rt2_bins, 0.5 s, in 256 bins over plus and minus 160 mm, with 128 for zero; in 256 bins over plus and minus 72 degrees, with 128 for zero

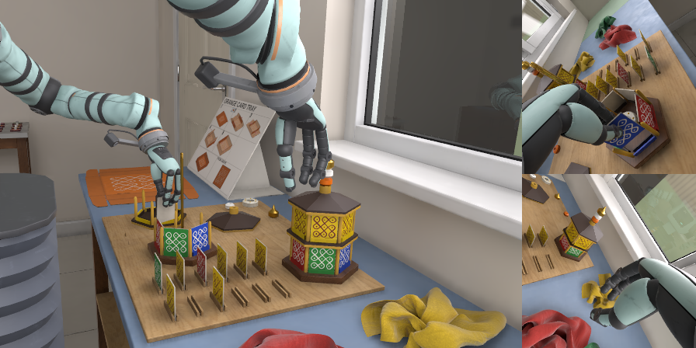R 452 -290 270, 0 0 -100, 90 43 0, 23, tips 13 21 105, 18 57 105, 3 57 105. L 390 155 113, -3 -4 -100, -47 88 -2, 0, tips 12 -33 105, 17 -43 106, 4 -44 106. Base. Camera 172 -770 415, 41 88 -25, 91 -42 3

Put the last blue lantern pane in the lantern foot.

0 128 128 128 128 128 128 182 128 128 128 128 128 128 128 128 128 128 128 98 128 128 128 255 128 128 128 128 128 128 128 128 128 128 128 128
